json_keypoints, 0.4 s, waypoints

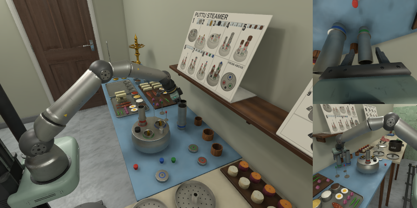R 779 133 946, 47 -17 -87, 34 94 1, 65. Base. Camera 320 -647 1510, 30 80 -52, 93 -37 -4
{"arm": {"points": [722.6, 153.4, 1050.3, 764.6, 93.4, 946.2, 793.8, 172.9, 946.7]}, "base": [0.0, 0.0, 0.000]}

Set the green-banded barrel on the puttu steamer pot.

{"arm": {"points": [722.5, 153.6, 1049.4, 771.5, 112.4, 945.5, 786.9, 154.4, 945.7]}, "base": [0.0, -0.2, 0.000]}
